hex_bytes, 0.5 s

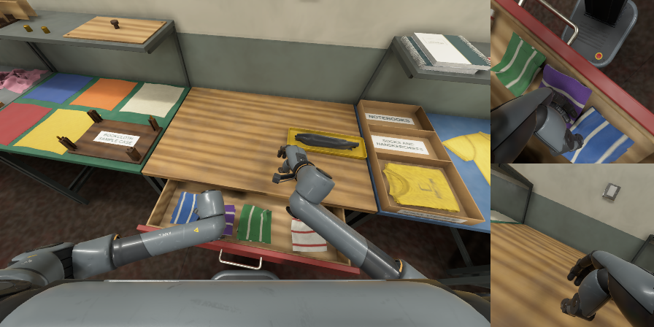R 130 545 388, -23 91 34, 16 -31 94, 34, tips 16 21 123, 26 72 124, 6 72 124, -13 40 66. L -169 700 254, -69 63 37, -64 -76 11, 31, tips 17 -23 124, 26 -70 125, 6 -71 125, -13 -41 67. Base. Head 0 55. Camera 1406, 0 82 57, 100 0 0

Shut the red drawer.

800800800800800800A358008008008008008008008008008008008007DD8156B88EA7FD7C7ABE800800800800800800800800800800800800800800800800800
